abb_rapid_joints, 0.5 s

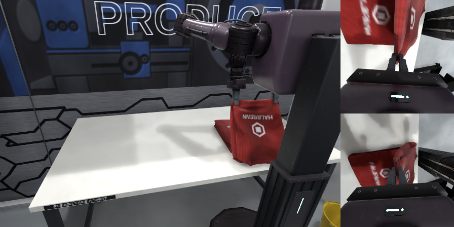R joints 104 36 -114 134 -70 12 96, 255 -114 1053, -26 0 -97, -97 0 26, 7. L joints 103 34 -112 134 -70 12 97, 255 107 1053, -26 0 -97, -97 0 26, 8. Torso joints 869. Base. Camera -615 569 1400, 91 -12 -41, -13 -99 1
T_ROB_R: MoveAbsJ [104.0,36.1,-113.6,134.4,-69.5,12.3,95.5], vmax, fine, tool0;
T_ROB_R: g_MoveTo 6.6;
T_ROB_L: MoveAbsJ [103.2,34.3,-112.5,133.6,-70.1,12.3,96.9], vmax, fine, tool0;
T_ROB_L: g_MoveTo 8.1;
Set_torso [869.0];
Set_base [0.0,0.0,0.0];

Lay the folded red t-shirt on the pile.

T_ROB_R: MoveAbsJ [101.6,34.3,-115.5,126.3,-69.5,14.6,89.4], vmax, fine, tool0;
T_ROB_R: g_MoveTo 6.1;
T_ROB_L: MoveAbsJ [101.0,33.1,-114.5,125.7,-69.8,14.4,90.1], vmax, fine, tool0;
T_ROB_L: g_MoveTo 6.2;
Set_base [0.1,-0.1,0.0];
